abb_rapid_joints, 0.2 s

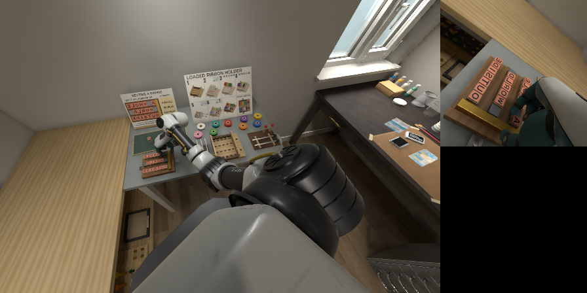R joints 30 2 72 35 -83 -57, 544 -143 67, -4 4 -100, 52 85 1, 14, tips 16 26 124, 15 67 125, 6 43 72, -10 41 65, -21 39 57. Torso joints 446. Base. Head -44 55. Camera 44 -54 737, 40 -40 -82, -70 -71 0
MoveAbsJ [29.6,1.5,71.6,34.7,-83.1,-57.0], vmax, fine, tool0;
g_MoveTo 14.0;
Set_thumb [15.6,26.3,123.9];
Set_index [15.3,67.2,125.4];
Set_middle [5.9,43.3,71.5];
Set_ring [-10.3,41.1,65.0];
Set_little [-21.4,39.4,57.4];
Set_torso [445.7];
Set_base [0.0,0.0,0.0];
Set_head [-44.4,55.3];

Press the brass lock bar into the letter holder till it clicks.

MoveAbsJ [30.1,1.2,76.5,33.4,-88.0,-53.9], vmax, fine, tool0;
g_MoveTo 13.7;
Set_thumb [15.7,25.7,124.0];
Set_index [14.9,67.3,124.8];
Set_middle [6.0,43.3,73.2];
Set_ring [-10.3,40.1,65.7];
Set_little [-21.5,39.4,59.2];
Set_head [-44.2,55.3];
